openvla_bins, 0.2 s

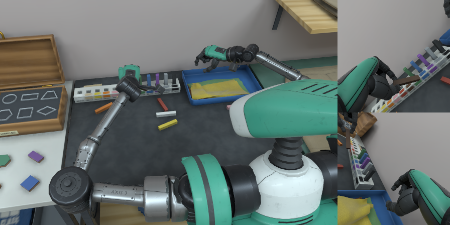R 140 -197 1156, -42 44 79, -77 -64 -5, 17, tips 15 24 124, 15 69 126, 6 43 74, -10 40 66, -21 39 59. L -135 -115 1043, -14 28 95, -1 96 -28, 3, tips 15 -33 124, 16 -58 126, 7 -45 65, -10 -42 58, -22 -41 52. Base. Camera 1593, 1 -70 -72

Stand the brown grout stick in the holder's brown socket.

128 128 128 128 128 128 45 128 128 128 128 128 128 128 128 128 128 128 128 128 128 128 127 126 130 131 130 152 0 128 128 128 128 128 128 128 128 128 128 128 128 128 128 128 128 128 128
